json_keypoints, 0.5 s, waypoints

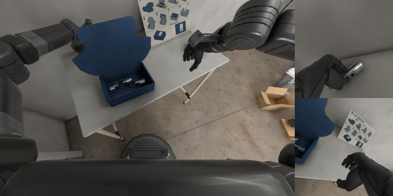R 459 -181 173, 0 0 -100, 98 18 0, 45, tips 15 17 124, 22 77 126, 4 77 126, -13 77 121, -27 79 109. L 720 404 29, 13 -10 -99, -61 -79 0, 14, tips 17 -29 124, 19 -58 126, 4 -56 125, -12 -60 121, -27 -56 109. Base. Head 0 55. Camera 132 0 484, 45 0 -89, 0 -100 0
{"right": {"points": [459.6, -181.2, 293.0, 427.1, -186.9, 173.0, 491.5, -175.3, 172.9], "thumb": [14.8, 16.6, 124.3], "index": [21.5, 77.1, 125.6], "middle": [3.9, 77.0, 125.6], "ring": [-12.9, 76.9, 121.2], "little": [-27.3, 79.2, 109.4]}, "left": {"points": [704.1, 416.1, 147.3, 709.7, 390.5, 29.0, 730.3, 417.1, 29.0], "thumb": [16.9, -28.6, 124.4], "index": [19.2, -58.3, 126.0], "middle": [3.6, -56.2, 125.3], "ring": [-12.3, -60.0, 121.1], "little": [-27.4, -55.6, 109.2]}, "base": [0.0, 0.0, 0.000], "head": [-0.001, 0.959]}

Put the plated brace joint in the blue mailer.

{"right": {"points": [458.3, -182.1, 293.4, 426.4, -187.2, 173.2, 491.5, -175.7, 173.6], "thumb": [14.9, 16.2, 124.2], "index": [21.5, 77.5, 125.6], "middle": [3.9, 77.4, 125.5], "ring": [-12.8, 77.1, 121.2], "little": [-27.4, 79.9, 109.4]}, "left": {"points": [690.8, 410.2, 244.6, 701.0, 389.7, 126.3, 713.4, 405.5, 126.4], "thumb": [16.3, -60.0, 111.5], "index": [20.0, -38.4, 117.2], "middle": [4.6, -49.2, 122.1], "ring": [-12.1, -58.0, 120.5], "little": [-27.7, -54.2, 109.1]}, "base": [0.1, -0.3, 0.000]}
